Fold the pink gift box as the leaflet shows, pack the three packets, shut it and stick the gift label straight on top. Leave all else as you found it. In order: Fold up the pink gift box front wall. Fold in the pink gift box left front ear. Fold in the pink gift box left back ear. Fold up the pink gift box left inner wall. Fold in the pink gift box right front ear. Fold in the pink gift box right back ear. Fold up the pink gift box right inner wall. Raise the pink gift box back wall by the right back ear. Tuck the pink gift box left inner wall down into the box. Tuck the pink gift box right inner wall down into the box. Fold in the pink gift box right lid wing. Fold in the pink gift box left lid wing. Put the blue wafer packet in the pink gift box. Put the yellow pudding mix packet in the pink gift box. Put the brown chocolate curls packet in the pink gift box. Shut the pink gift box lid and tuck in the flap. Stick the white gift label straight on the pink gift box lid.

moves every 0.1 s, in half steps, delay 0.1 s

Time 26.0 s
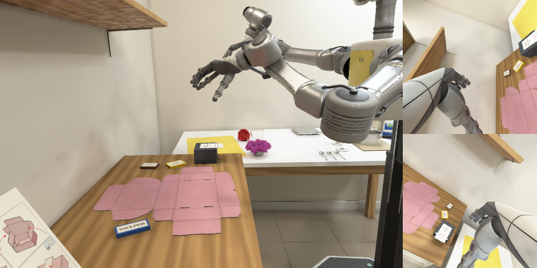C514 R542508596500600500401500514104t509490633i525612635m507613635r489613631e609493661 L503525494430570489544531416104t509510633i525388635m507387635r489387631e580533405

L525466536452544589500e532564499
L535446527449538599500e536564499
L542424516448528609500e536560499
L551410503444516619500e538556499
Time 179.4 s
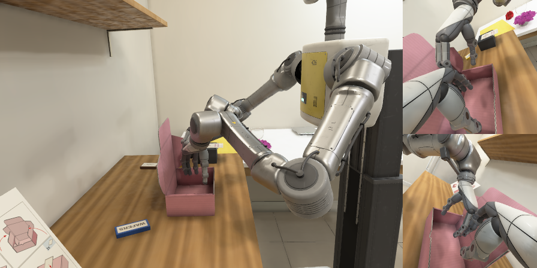C514 R492584501481595473445468423054t513517634i520592635m505582635r489585631e545566615 L493593480506600503550500413076t511497634i527409637m504402636r488400631e552567390

R509538469519492486500t499496500i506494502m501510501r500504500 L485454421506476497500i498497499m503504499r500505500
R509524471519492488500t499497500i506490501m501506500r500503500 L485472417506474495500t501496500i498498499m501499500r500505500
R500508478515492491500t499493500i501502500m500506500r500507500 L492488416505476493500t501496500m500498500r500505500
R500506478513494491500t499497500i499501499m500501500r500504500 L492492416503476494500t501495500i500504500m500497500r500506500
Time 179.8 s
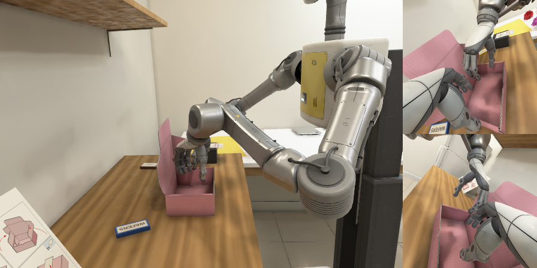C514 R493590495491598484446481418061t512513634i526590636m507592636r489589631e538563608 L490586464508599509564502423072t511493634i525408636m507403636r488406631e558561380

R500508480511496491500t499495500i499505500m500503500r500505500 L493492418503476494500t501493500i500503500r500505500
R498508480511496491500i499502500m500501500r500502500 L493492418503476494500t501495500i500505500r500506500
R498508480511494491500t499494500i500506500m500505500r500505500 L493490418503476494500t501493500i500504500r500505500e536484471
R500506480511496491500t499493499i500507499m500507499r500507500 L493492422503478494500t501492500i500504500r500505500e532486475
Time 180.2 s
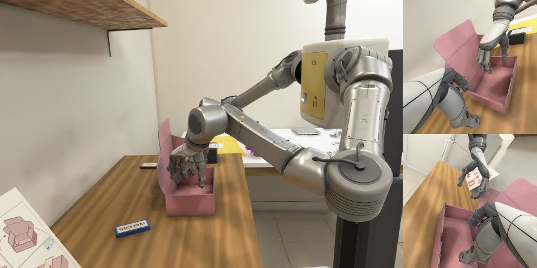C514 R492592491498600492448492415070t512508634i525594636m507594636r489594631e531559601 L488585446510598514576501435064t513486634i525413636m507401636r489413631e568557371

R501502488506498495500t499493499i500508499m500507499r500508500 L497494446501484494500t501497500i500505500r500505500
Rm500505500r500505500 L499496470500492498500t500497500i500506500r500505500
Ri500502500 L501496492500496500500t500497500
L502496500
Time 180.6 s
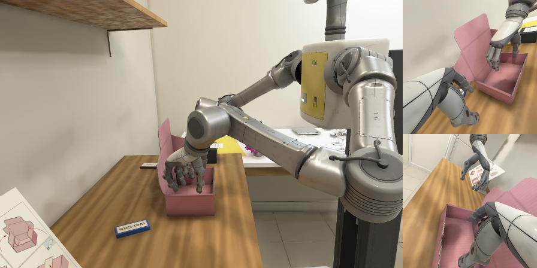C514 R492593489502600496449497414085t510501633i525602635m507602635r489602631e527557597 L487584436512598517582500443055t513481634i525419636m507401636r489419631e574555367

Lt500499500i500503500m500501500r500497500
Lt500490498i499507498m500505499r500498500
Lt500499500i500500499m500503500r500501500
Li500498500m500505500
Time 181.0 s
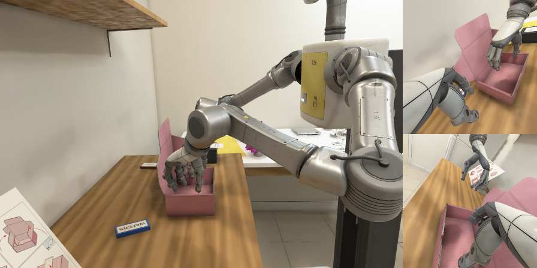C514 R492593489501600496449497414086t510500633i525602635m507603636r489602631e527557597 L487584436512598517583500444045t514475633i524424635m507404635r489418631e574554366

R504498504 L502498504m500506500
R505498506 L503498506m500510500
Lm500511500
Lt500499500i500501500m500503500
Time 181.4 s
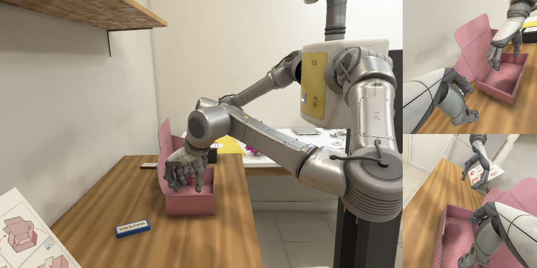C514 R493593489501600496449497414086t510500633i525602635m507603636r489602631e528557598 L487584436512598517583500444045t514477634i525421635m507412635r489420631e574555366

Lt501487498i500507499m500501500
Lt500501500i501500500m500501500
R502520502 Li500498500m500505500
R502558502 Lm500505500
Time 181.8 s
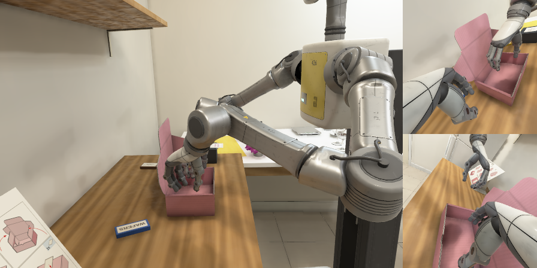C514 R492593489501600496449497414086t510500633i525602635m507603636r489602631e528557598 L487584436512598517583500444037t515473634i525424635m507416635r489420631e574555366

R502586502e524538494 L478498504502494498500
R502590502 L434498504506482495500
R502582502 L405500511510474495500
R500568502 L402500523510474495500
